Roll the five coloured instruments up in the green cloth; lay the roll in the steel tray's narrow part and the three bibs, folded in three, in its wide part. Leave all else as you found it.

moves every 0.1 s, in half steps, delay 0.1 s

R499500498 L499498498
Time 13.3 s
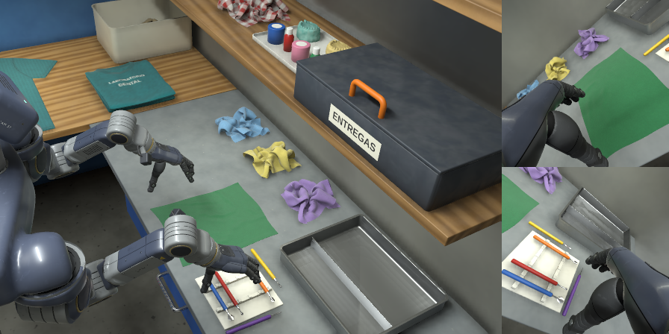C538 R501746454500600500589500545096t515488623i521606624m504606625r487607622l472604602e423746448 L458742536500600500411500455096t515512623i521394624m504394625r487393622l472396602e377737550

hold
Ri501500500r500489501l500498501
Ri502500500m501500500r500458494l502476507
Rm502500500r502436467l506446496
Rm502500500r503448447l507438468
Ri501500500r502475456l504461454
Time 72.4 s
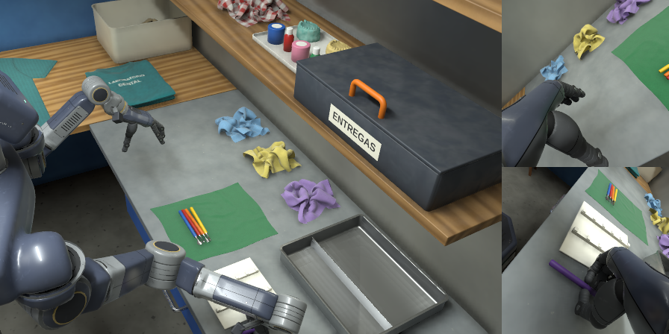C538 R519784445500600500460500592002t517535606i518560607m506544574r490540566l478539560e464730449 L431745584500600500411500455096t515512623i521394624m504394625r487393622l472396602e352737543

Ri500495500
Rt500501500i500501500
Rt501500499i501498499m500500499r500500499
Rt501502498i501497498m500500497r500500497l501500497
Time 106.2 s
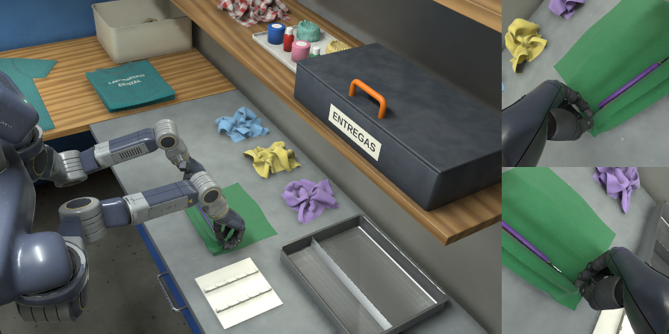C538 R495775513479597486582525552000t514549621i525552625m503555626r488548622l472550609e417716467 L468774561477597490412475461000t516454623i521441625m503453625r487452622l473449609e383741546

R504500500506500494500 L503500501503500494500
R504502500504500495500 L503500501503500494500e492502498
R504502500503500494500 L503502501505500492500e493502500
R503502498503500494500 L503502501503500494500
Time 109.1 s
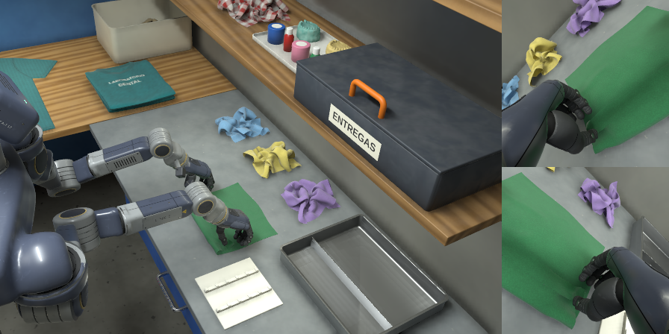C538 R502776516497600498584504554027t516525624i521568625m504567625r487567622l472569609e414721465 L475776565496600499409496460026t515474624i521432625m504433625r488432622l472431609e379746541

R504498502 L504498500501500495500
R504498500502500496500 L504498500
R504498500 L504498500501500497500
L503498498
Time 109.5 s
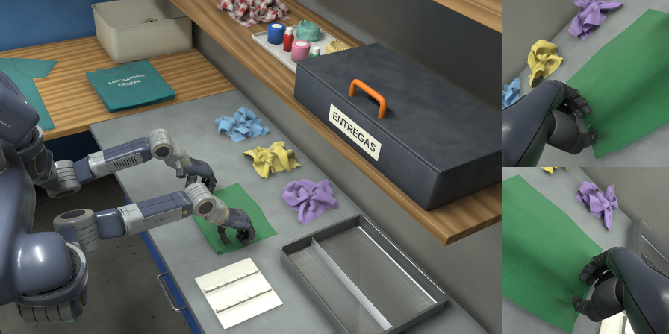C538 R503777517500600499584501554027t515526624i521567625m504568626r487568621l472569609e414722464 L476776565499600500408499460026t515474624i521432625m504433625r488432621l473430609e379747541

R500498500
hold
hold
R504498500t500496500i500504500m500504500r500505500l500505500 L504498500t500504500i500496500m500496500r500496500l500495500
R511498503t500491500i500509500m500508500r500509500l500509500 L512498505t500509500i500491500m500491500r500491500l500491500
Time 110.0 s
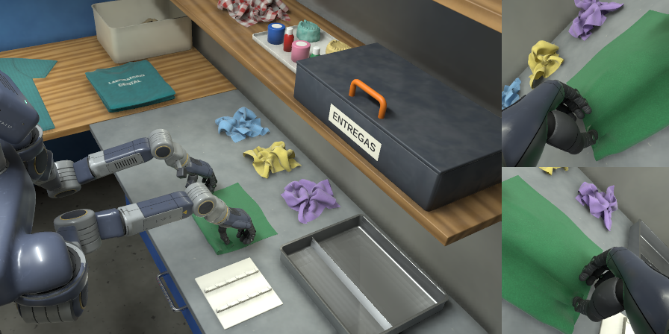C538 R503776517500600499584501554027t515526624i521567625m504568626r487568621l472569609e414722464 L477776565499600500408499460026t515474624i521432625m504433625r488432621l473430609e379747541

R516500507 L517498509
R519500509 L519498509
R521496508 L521494511502500499500
R521492508 L521492511
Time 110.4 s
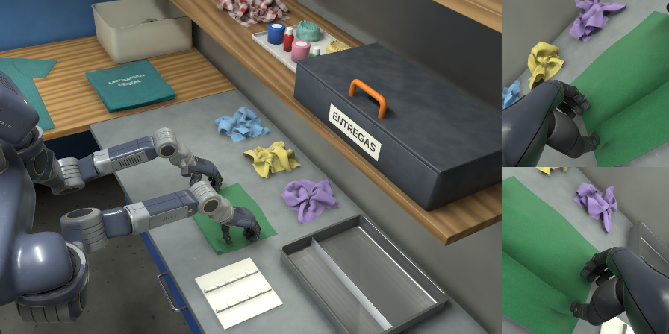C538 R507777520500600499584501554043t515518624i521576625m504576626r487577621l472578609e420721465 L481776567499600500408499460043t515482624i521424625m504424625r488423622l473421609e383744543

R519488509 L518490510
R518486508502500499500 L517486509
R516484507 L517482509
R515480505 L514480508
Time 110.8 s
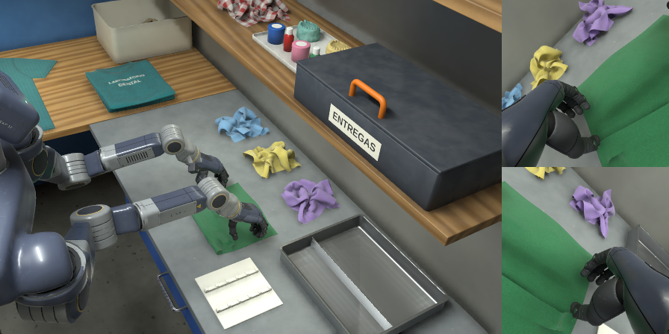C538 R512774522500600500584500554044t515517624i521576625m504576626r487577621l472578609e425719467 L485774570500600500408500460044t515483624i521424625m504424625r488423622l473421609e387741546

R511480503 L510482506
R506484503e513484506 L506482503
R504488502 L504486500
R502490499 L503490501
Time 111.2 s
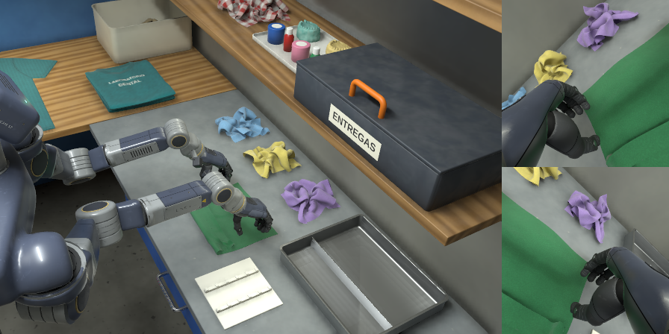C538 R514771523500600500584500554044t515517624i521576625m504576626r487577621l472578609e426717467 L487771572500600500408500460044t515483624i521424625m504424625r488423622l473421609e389739547

R501494497 L502494499
L499496498
hold
hold
R498498497
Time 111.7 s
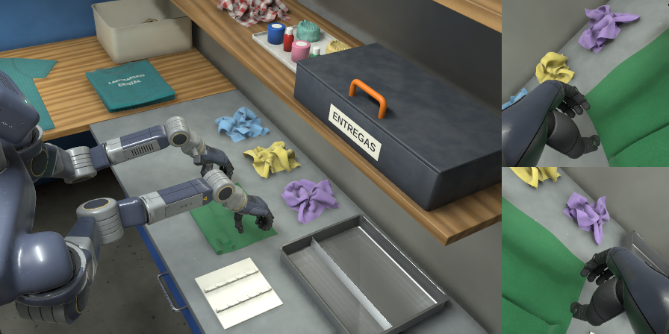C538 R515770524500600500584500554044t515517624i521576625m504576626r487577621l472578609e427716468 L488770572500600500408500460044t515483624i521424625m504424625r488423622l473421609e390739548

R499498494 L500498496
L500498493 B501502500
R499498491 L499498491 B502503500
R498500489 L498498489e499496503 B502504500
R499500487 L499500487 B502505500
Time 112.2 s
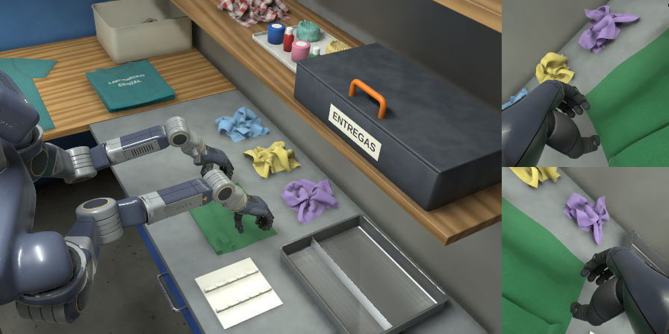C538 R515770523500600500584500554044t515517624i521576625m504576626r487577621l472578609e426716468 L488770572500600500408500460044t515483624i521424625m504424625r488423622l473421609e390739548

R499498482 L500498484 B503506500
R498498480 L498498480 B504507500
R499500479 L499498479 B504508500
R500500477 L498498478 B504509500
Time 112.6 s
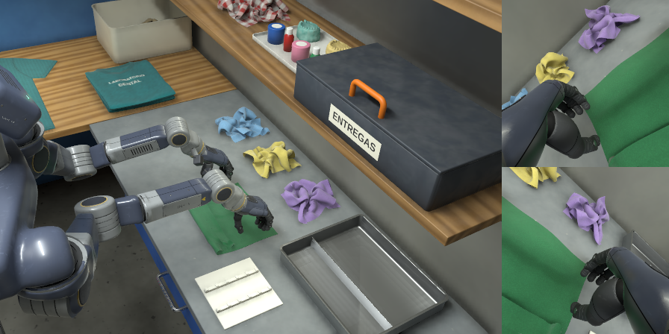C538 R515770523500600500584500554044t515517624i521576625m504576626r487577621l472578609e425717471 L488770572500600500408500460044t515483624i521424625m504424625r488423622l473421609e389739551

R499498475 L499498475 B505510500
R498498473 L498498473 B506511500
R500498472 L500498472 B506512500
R502498471 L502498471 B506512500
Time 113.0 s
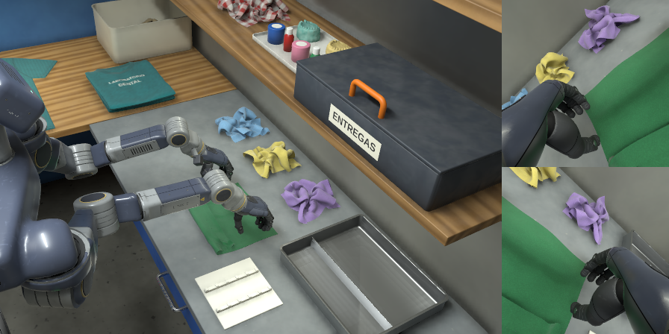C538 R515770523500600500584500554044t515517624i521576625m504576626r487577621l472578609e422718477 L488770572500600500408500460044t515483624i521424625m504424625r488423622l473421609e389741556

R499498470 L499498468 B506513500
R498500466e494498501 L498498466 B507513500
R498500466 L498498466 B507514500
R499498468 L499500468 B507514500
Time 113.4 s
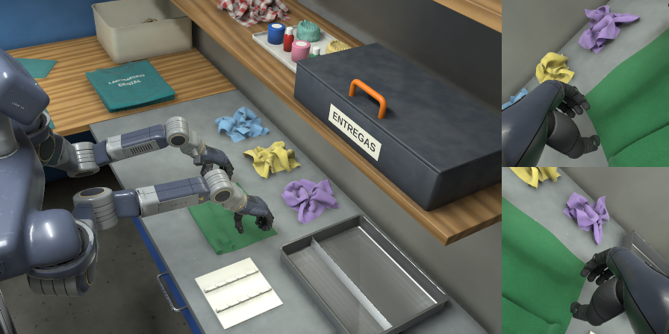C538 R515770523500600500584500554044t515517624i521576625m504576626r487577621l472578609e420719483 L488770572500600500408500460044t515483624i521424625m504424625r488423622l473421609e389743560

R500498465 L500500465e503500498 B507514500
R499498463 L499498463 B507515500
R499500463 L498496466 B507515500
R498500466 L498500466 B507515500
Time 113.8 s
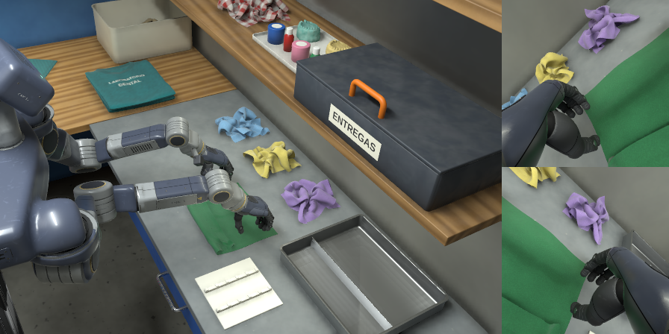C538 R515770523500600500584500554044t515517624i521576625m504576626r487577621l472578609e418720490 L488770572500600501408500460044t515483624i521424625m504424625r488423622l473421609e390744567

R498498466 L500498465 B507514501
R500498465 L500498465 B508514500
R500500465 L500498465 B508514500
R500500465 L501500467 B507514500
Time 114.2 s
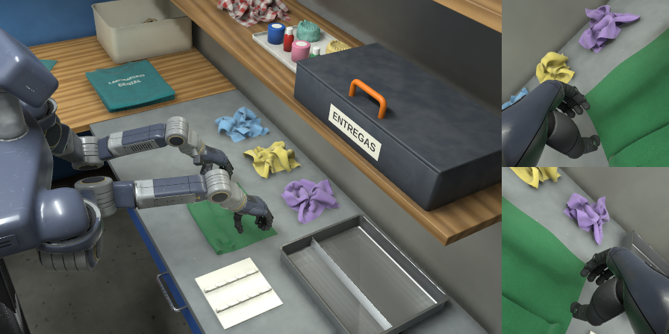C538 R515770523500600500584500554044t515517624i521576625m504576626r487577621l472578609e418721495 L488770572500600500408500460044t515483624i521424625m504424625r488423622l473421609e390745571

R499498468e501498502 L498498469 B506514500
R498498469 L497498467 B506513500
R497498472 L498498469 B506512500
R500498472 L500498472 B506512500
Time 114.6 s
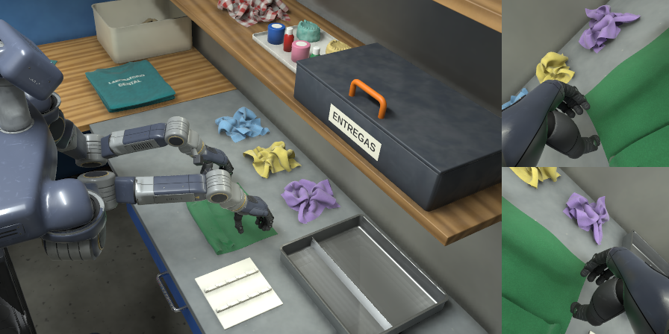C538 R515770523500600500584500554044t515517624i521576625m504576626r487577621l472578609e417722501 L488770572500600500408500460044t515483624i521424625m504424625r488423622l473421609e392747576

R502500471 L501498474 B506511500
R499500475 L499500475 B505510500
R498498478 L500498477e505496501 B505509500
R498498478 L499498479 B504509500
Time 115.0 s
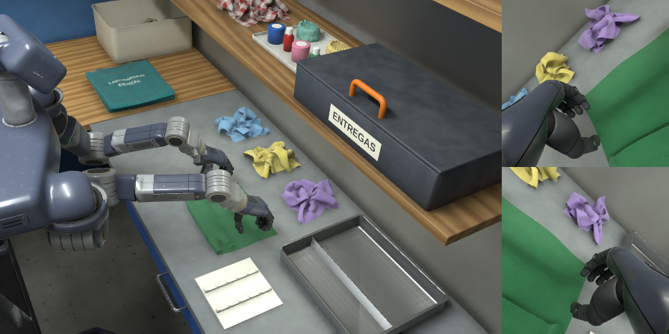C538 R515770524500600500584500554044t515517624i521576625m504576626r487577621l472578609e417724507 L488770572500600500408500460044t515483624i521424625m504424625r488423622l473421609e393747581

R500500481 L499498482 B503508500
R500500484 L499498482 B503506500
R498498485 L498498485 B503505500
R499500487 L500500488 B502504500
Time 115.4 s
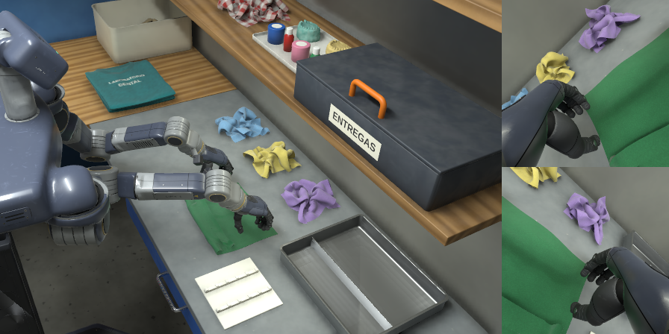C538 R515770524500600500584500554044t515517624i521576625m504576626r487577621l472578609e417724510 L488770572500600500408500460044t515483624i521424625m504424625r488423622l473421609e394747584

R499500491 L499498491 B502503500
R499498494 L499498494 B501502500
L500498496
hold
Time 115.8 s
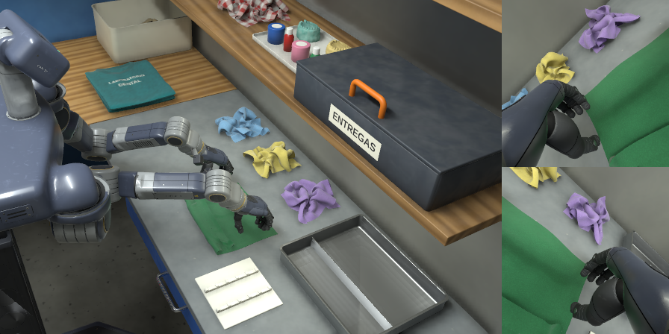C538 R515770524500600500584500554044t515517624i521576625m504576626r487577621l472578609e418725511 L488770572500600500408500460044t515483624i521424625m504424625r488423622l473421609e394747585

hold
hold
hold
R502498499500492500500t500503500i500498500m500498500r500498500l500498500 L502498499500508500500t500497500i500502500m500503500r500502500l500503500
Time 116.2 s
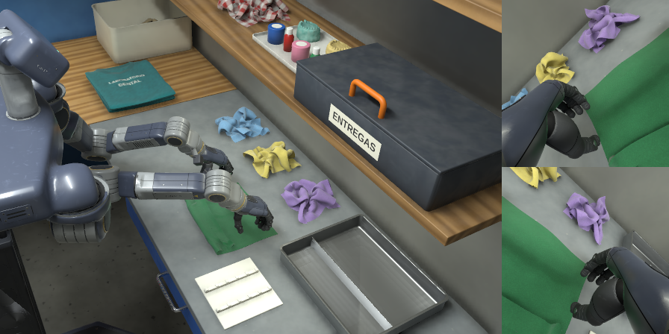C538 R515770523500600500584500554044t515517624i521576625m504576626r487577621l472578609e418725511 L488770572500600500408500460044t515483624i521424625m504424625r488423622l473421609e394747585

R503498501500484500500t500505500r500497500 L504498500500516500500t500495500i500501501m500501500r500503500
R505500501500478500500t500513498i499494499m500496499 L505498501500524500500t501487498i500505500m500503499
R508500505500472500500t500503500i500498500m500498500 L508498502500530500500t500498500i500501500m500501500
R510498506502468499500t500498500m500499500 L510500501500532500500t500502500i500502500
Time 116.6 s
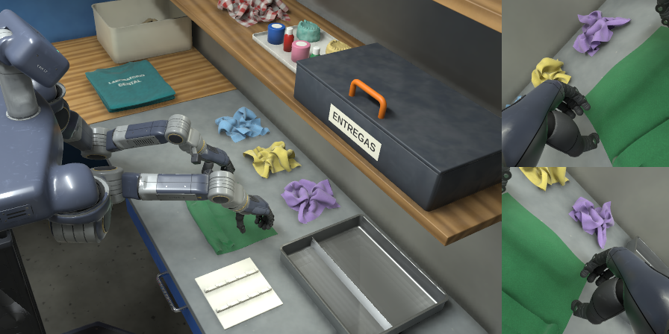C538 R516770524500600500576500565033t515525624i521572625m504573625r487574621l472577609e423726511 L489770572500600500404500473033t515475624i521426625m504426625r488426622l472424609e393746587

R510500506502468499500m500501500 L513500502500532500500
R509500504500468500500e540496502 L513498502500532500500
R508500505500468500500 L510500501499534498500
R510498508500468500500 L511500503499534498500t500501500
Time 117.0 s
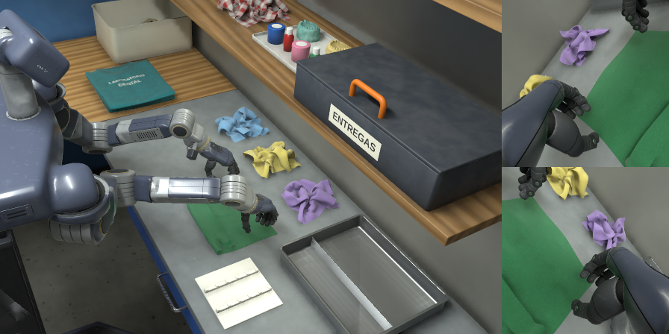C538 R518770526500600500558500582037t515521624i521573625m504573625r487574621l472576609e431726510 L492770573500600500400500499037t515479624i521427626m504426625r488426622l472424609e394743590

R511498507501468502500 L513500502500532500500e511476519
R511500507501468502500 L514500501500532500500
R511500507502468499500 L514500501500532500500
R510500508502468499500 L513500502500532500500
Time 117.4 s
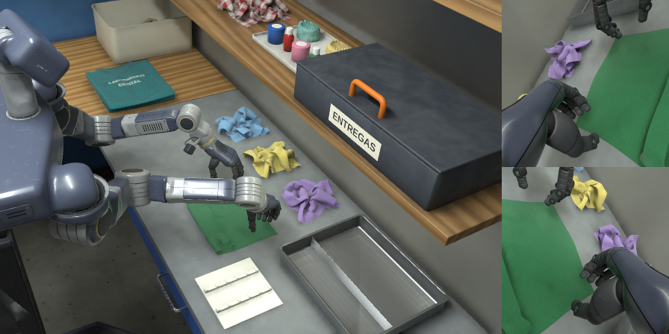C538 R521770528500600500535500594038t515520624i521573625m504573625r487574621l472576609e440726509 L495770574500600500403500524038t515480624i521427626m504426625r488426622l472424609e397738593

R510500508500468500500 L514500504500532500500
R511500507500468500500 L514500504500532500500
R511502507500468500500 L515500502502532499500
R512502509500468500500e546484491 L515502502502532499500
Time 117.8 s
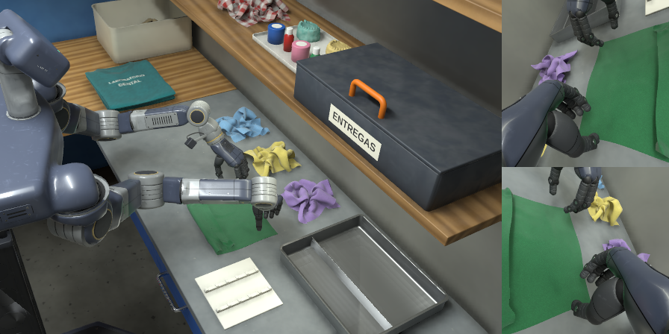C538 R523770530500600500511500599038t515520624i521573625m504573625r487574621l472576609e450725507 L498771575499600500412500547038t515480624i521427626m504426625r488426622l472424609e402734594

R511500510503468501500 L515502502500532500500
R511500510502468499500 L515502502500532500500
R512504509500468500500 L515502502500532500500
R513506511500468500500 L516506504500530500500
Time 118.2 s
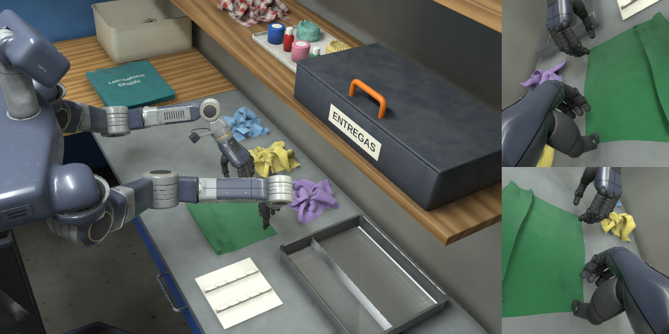C538 R526771533500600500488500599038t515520624i521573625m504573625r487574621l472576609e457722505 L502771576500600500424500565038t515480624i521427626m504426625r488426622l472424609e408731594

R511510510502468499500 L516510504500528500500
R508518509502474499500 L513518502500524500500
R506524506500482500500 L509522499501518497500
R503524501500490500500 L504524500502510499500
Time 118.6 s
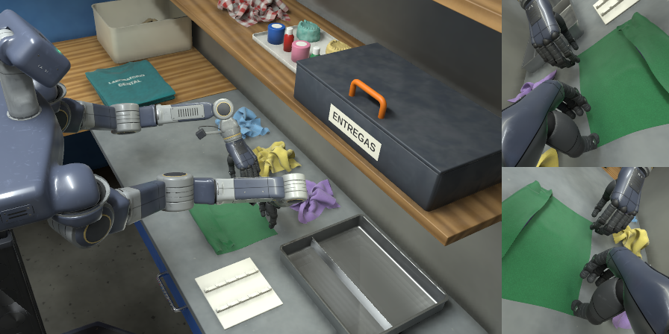C538 R528774536500600500466500594038t515520624i521573625m504573625r487574621l472576609e466720500 L506774577499600500440500580038t515480624i521427626m504426625r488426622l472424609e417727592

R499520498 L500522500
R497510499
R497502499 L496502498
hold
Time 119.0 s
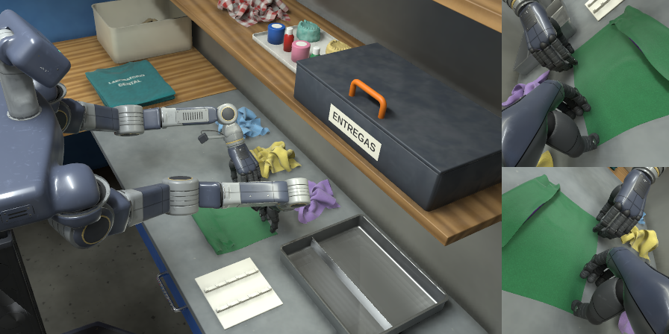C538 R529779536500600500461500592038t515520624i521573625m504573625r487574621l472576609e469721498 L507778577500600500444500583038t515480624i521427626m504426625r488426622l472424609e419727590

hold
hold
R499504498 L499502498
R499508498 L499506498
R498510497 L499508498
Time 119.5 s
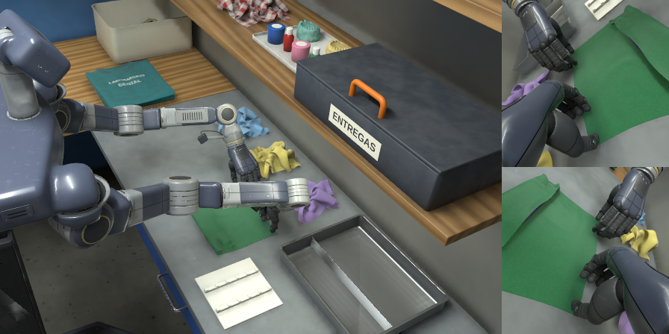C538 R529779536500600500461500592038t515520624i521573625m504573625r487574621l472576609e469721498 L506779577500600500444500583038t515480624i521427626m504426625r488426622l472424609e419728590

R498514497 L499510498i500499500
hold
R498512497t500500501
Ri500501501 L497510499i500498500
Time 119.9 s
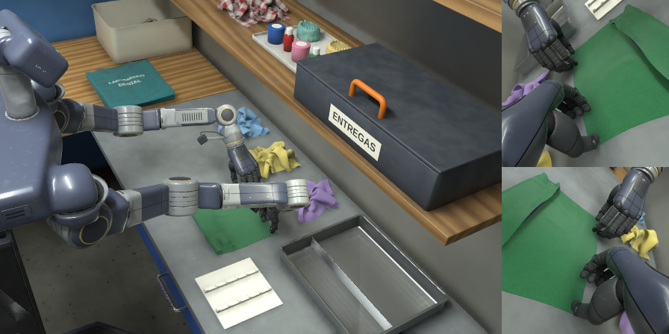C538 R529779536501600501462500592038t515520624i521573625m504573625r487574621l472576609e469721497 L506779577501600500444500583037t515480624i521428625m504427625r488426622l472424609e419728589

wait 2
R498512497 Li500498501
L499510498
Rt499499500 Li500497501
R499512498t500504500i500495500m500496500r500496500l500495500 Lt500496501i500502501m500503501r500504500l500505500
R497510499t500505500i500494500 L499510498t500496500i500504500m500504500r500505500l500506500
R497510499i500494500m500495500r500495500l500495500 L501510497t500495500i500505500m500505500l500506500
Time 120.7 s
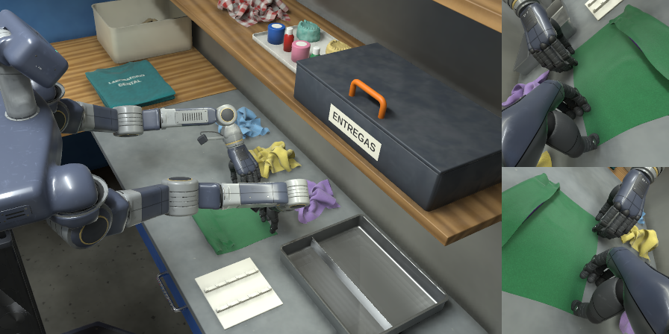C538 R529779536500600500462500592037t515520625i521572626m504573625r487573621l472575609e469721497 L507779577501600500444500583037t515480624i521428625m504428625r488427622l472425609e419728589

R497510502t500502499i500492499m500495500r500495500l501495500 L500510496t500493500i500506500m500506500r500505500l500505500
R497510502i500491499l501495500 L500510496500500500500i500506500m500505500r500505500l500505500
R497510502m500495500r500496500l500495500 L500510496t500493500i500506500m500505500r500505500l500505500
R497510502500500500500t500501500i500492499m500495500r500496500l500495500 L500510496t500491499i500507499m500505500r500505500l500505500
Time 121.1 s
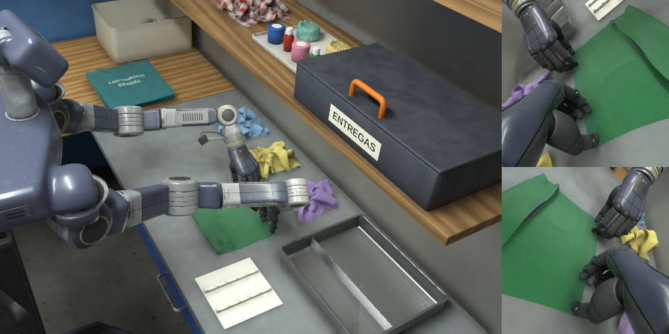C538 R529779537500600501462500592033t515520625i521569626m504566625r487567621l473569609e469721498 L507779576501600500444500583031t515479625i521432626m504434625r488433622l472433609e419728589

R497510499i500493499r500496500l500495500 L501510495t500490499i500508499m500505500r500505500l500504500
R497510499i500494500m500495500r500495500l500495500 L502510492m500505500r500505500l500504500
R497512499i500494500m500495500r500495500l500495500 L504508491t500489499i500505500m500505500r500505500l500504500
R497512499i500494500m500495500r500495500l500495500 L503508489t500488499i500504500m500505500r500505500l500504500
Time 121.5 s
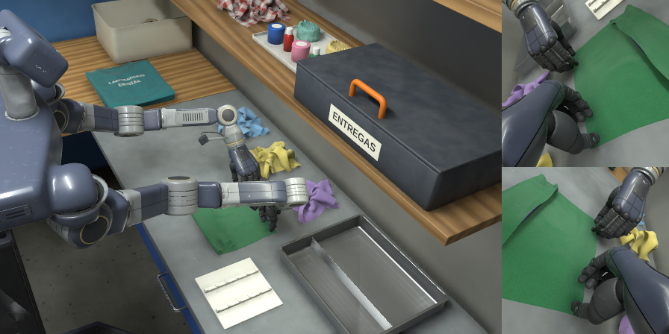C538 R528779538500600501462499592028t515519625i521563626m504561625r487562621l472562609e469721498 L507779576500600501443500582024t515479626i521440625m504439625r488439622l472438609e420727589

R497512499i500498499m500495500r500495500l500495500 L503508489t500487499i500504500m500506500r500505500l500504500
R497510499m500495500r500495500l500495500 L503510489497500499500t500486499i500505500m500506500r500505500l500504500
Rm500495500r500495500l500495500 L504510491t500484498i500505500m500506500r500505500l500504500
R499512498m500495500r500495500l500495500 Lt500483498i500505500m500506500r500505500l501505500
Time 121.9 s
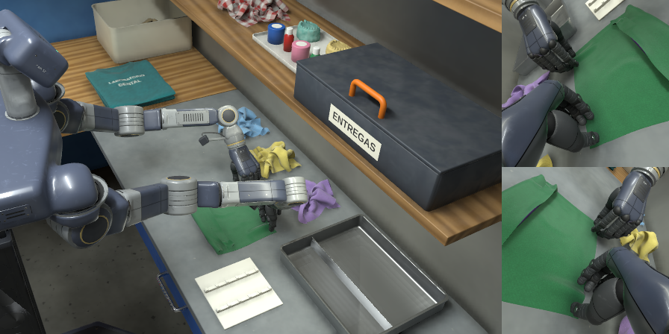C538 R528779539500600500462500592024t515518625i521560625m504554625r487555621l472556609e468721498 L508779575500600501443500582015t515477627i521446626m504447626r488446622l472444609e420727589

R497512499501500502500m500495500r500495500l500495500 L500508493t500488498i500505500m500506500r500505500l501505500
Rm500495500r500495500l501496500 Li500505499r500505500l500505500
Rt501513498i499497499m500499499r500499500l501500500 Lt502483496m500502499
Rt502525495i499491497m500496497 Lt503472491i499509496m501504497l500502500
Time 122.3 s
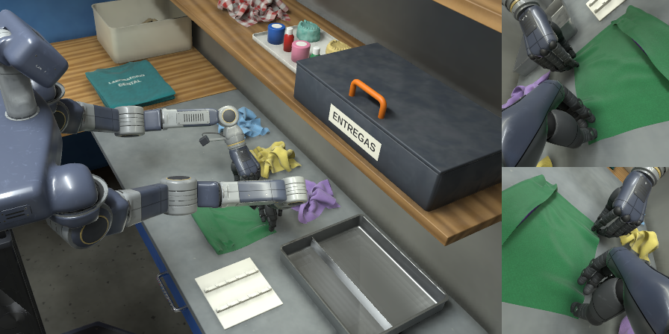C538 R528779539500600500462500593022t515517625i521560625m504549626r487549622l472550609e468721498 L508779575500600500443500582002t514470626i521452625m504453626r488452622l472450609e421727588

Rt503536490i499486495m500494496r500501500 Lt505462485i498513494m501507496
R496510500t503537488i499487495m500494496 Lt505466484i498514493m501508496
Rt503527490i500490497m501494498r500497500l500498500
Rm501494498l500497500 Li497516492
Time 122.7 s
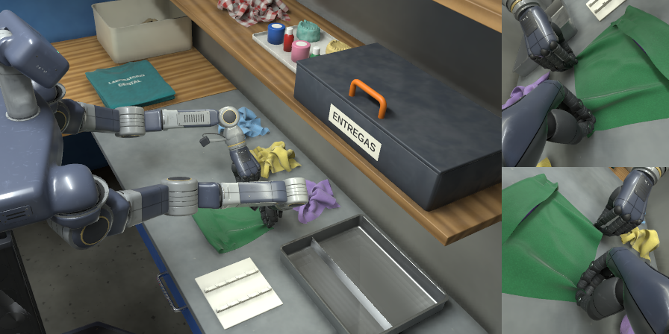C538 R528780538500600500462500593000t516537621i520551622m504546623r487550622l473552609e469721498 L508779575500600500443500582000t514458624i521452625m504455625r488453622l472451609e420728588

Rt502521491i500489496m501493497
Rt502523491i498488496m500492497 Lt505473486
Ri498487495m500493497
hold
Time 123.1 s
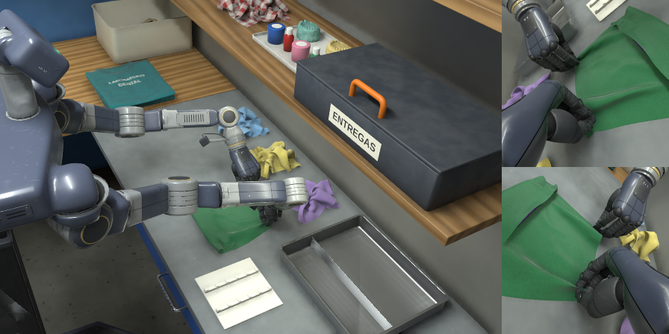C538 R528780539500600501462499592000t517538622i522551624m505545624r487547622l473549609e468721498 L508779575501600500443501582000t514456623i522451625m504455625r488453622l472451609e420728588

Rt502524490i499485494
Rm501497498
hold
Rt502523489i497483493
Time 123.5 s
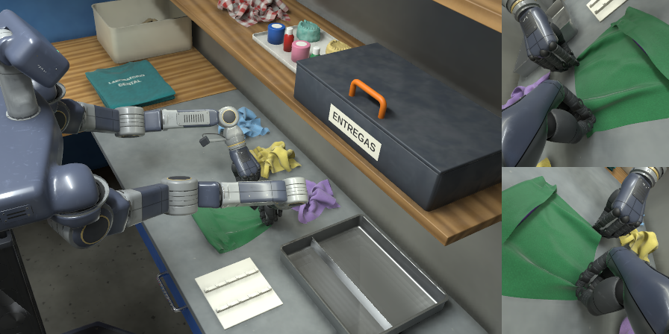C538 R528779539500600501462499593000t517541622i522552625m505540622r487547622l473549609e468721498 L508779575501600500443501582000t514456623i522451625m504455625r488453622l472451609e420728588

hold
hold
hold
hold
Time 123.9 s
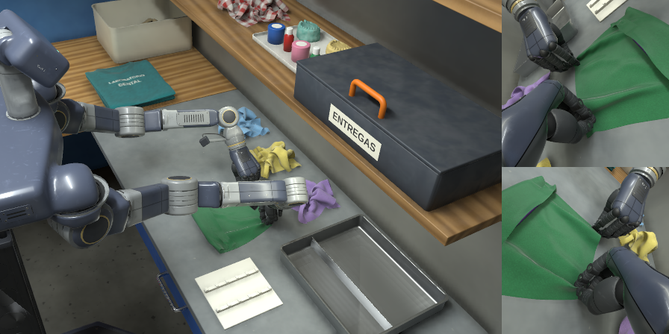C538 R528779539500600502462498593000t517542622i524550625m505540622r487547622l473549609e468721498 L508779575501600499443501582000t514456623i522451625m504455625r488453622l472451609e420728588

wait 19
L497500499501502502500
L497494499t503483492i498508496m500500499r499495500l499495501
L499484498501504502500t501503499i499494500m499485503r499487501l498485501
L501478497500506500500t501519501i499482500m500478500r499479501l500478501
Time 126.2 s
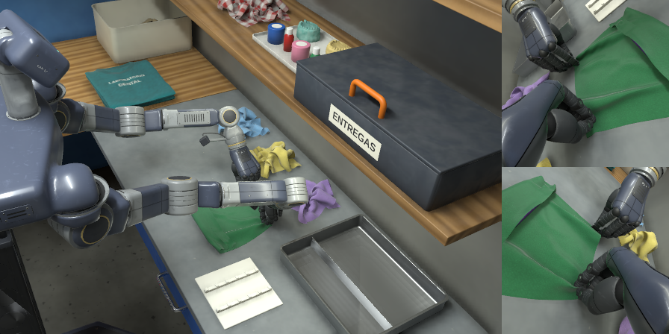C538 R528779539500600502462498593000t517542622i524550625m505540622r487547622l473549609e468721498 L508779575500600500444500583000t514455623i522451625m504454625r488452622l472450609e421727588

L504480491t501521502i500483500m500479500r500484500l501483500
L508486486t500518502i499484500r501492499
L510490482m500494500r501494499l501495499
L512496481
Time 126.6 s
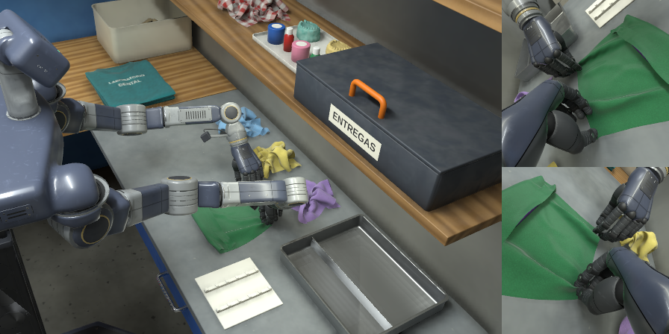C538 R528779539500600502462498593000t517542622i524550625m505540622r487547622l473549609e468721498 L509775573500600500446500584029t515475624i521431625m504431625r488433622l472429610e423725588

L513502483i500499500r500496500
L511508484
L506512490
L500514496
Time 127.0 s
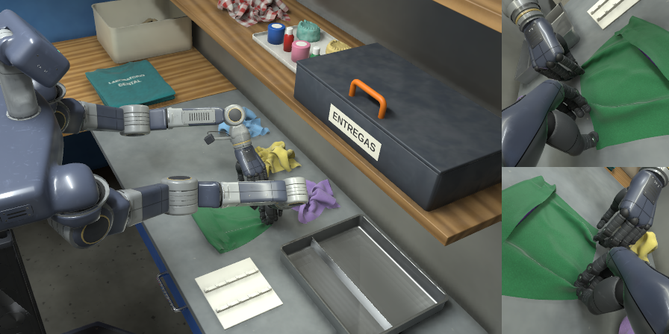C538 R528779539500600502462498593000t517542622i524550625m505540622r487547622l473549609e468721498 L512776570500600500446500584033t515477624i521429625m504430626r488429622l472426609e425725586

L499512498
L499508498
L501504497
hold
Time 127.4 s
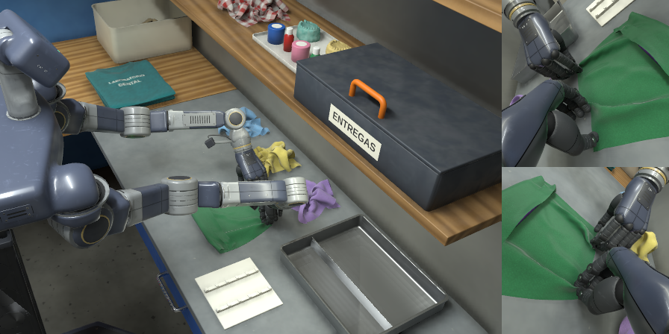C538 R528779539500600502462498593000t517542622i524550625m505540622r487547622l473549609e468721498 L512778570500600500446500584033t515477624i521429625m504430626r488429622l472426609e425726585

hold
hold
L497500499
L499504498
L498508497
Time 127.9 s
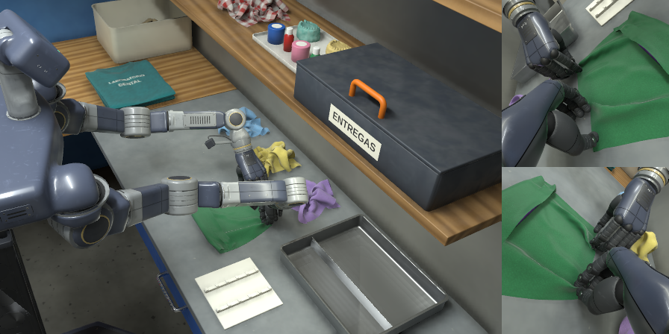C538 R528779539500600502462498593000t517542622i524550625m505540622r487547622l473549609e468721498 L512779570500600500446500584033t515477624i521429625m504430626r488429622l472426609e425726585

L498508497
L499510498
L499510498501500502500
hold
